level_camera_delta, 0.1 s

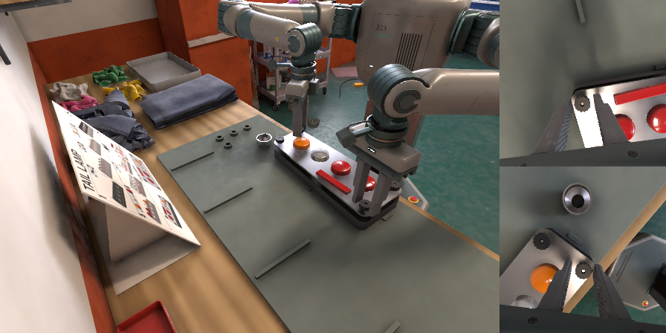R 122 470 765, 0 100 0, 45 0 89, 36. L 222 469 442, 0 100 0, -48 0 88, 36. Base. Camera 546, -4 62 78, 100 7 0

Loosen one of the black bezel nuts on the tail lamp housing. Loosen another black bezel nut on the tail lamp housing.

R500500500499486501464 L500500500500486500464
